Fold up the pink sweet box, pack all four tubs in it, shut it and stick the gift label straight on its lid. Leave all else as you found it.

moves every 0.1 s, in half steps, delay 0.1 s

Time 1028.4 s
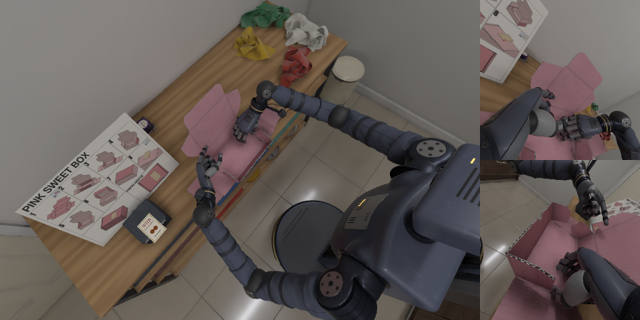C568 R503720362498600499431497428032t516525623i521567624m504577625r488575622l473577609e591696370 L475691327562513577579489439019t520456622i512387620m506457574r490460566l479461560e508722220

Rt498474502i500504501m500500501 L499530506
Rt498473501i501513502m500499501 L497520506
Rt498472501i501514502m500498501
Rt498472501m500497501 L497504508
Rt498472501i500507501
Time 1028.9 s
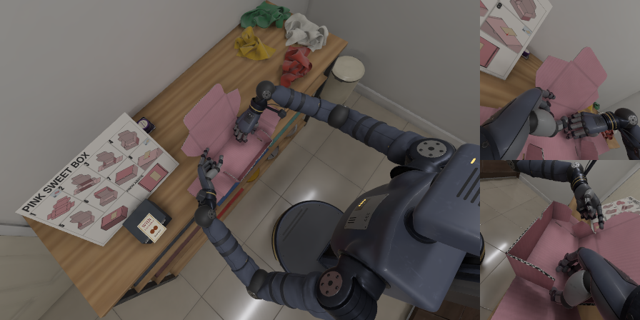C568 R503720362498600500431499428036t516523623i521570624m504577625r488575622l473577609e591695370 L475696327562514577579490439019t520456622i512387620m506457574r490460566l479461560e510724220

Ri500506501m500497501
Rm500498501
Rt498473499i500504501 L497504510
L497504512
Rt497473499m500498501
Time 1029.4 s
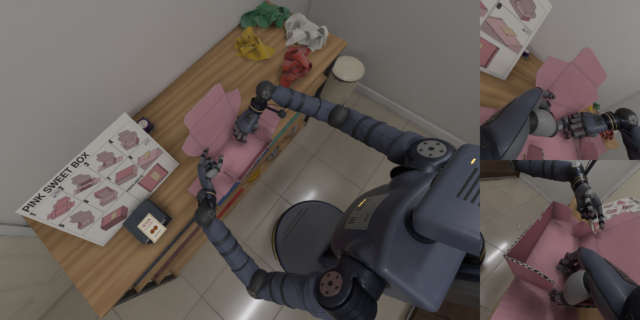C568 R503720362499600501431500428039t516521625i521574625m504575626r488575622l473577609e591695370 L475696327562514577579490439019t520456622i512387620m506457574r490460566l479461560e510724220

hold
hold
Lt499507501i501507503
Lt495538502i503523505
Lt495548502i503513505
Rt497474498m500498500 Lt498542501i503501502
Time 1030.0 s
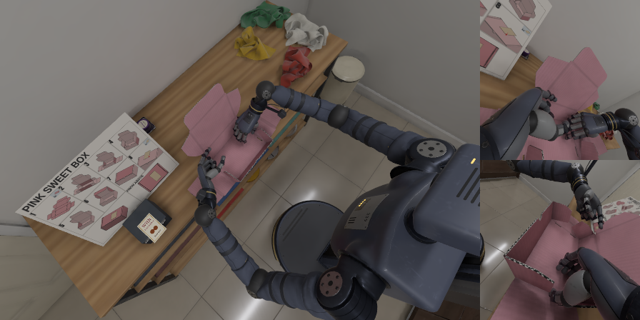C568 R503720362498600500431499428039t515521624i521574625m504574626r488575622l473577609e591695370 L475696327562514577579490439031t517475625i513401624m506457574r490460566l479461560e510724220

Ri500504500 Lt499525499
Lt500513498i501494499
Rt498477499m500499500 Li500497499
Rt498479499
Rt498481499
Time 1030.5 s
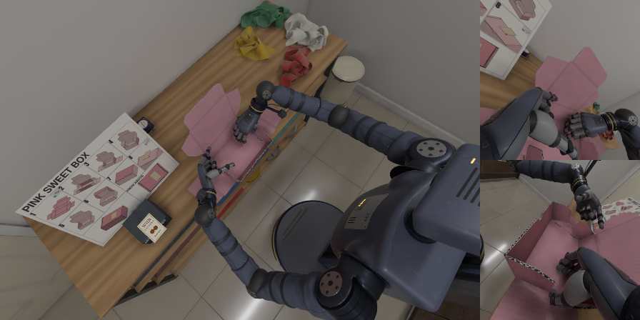C568 R503720362498600499431498428040t515519623i521574625m504574625r488575622l473577609e591696370 L475696328562514577579490439070t515511623i515395624m506457574r490460566l479461560e510724220

Rt498483500
Rt499484500i500504502
Rt499486500m500498501
Rt499487500
Rt499489500
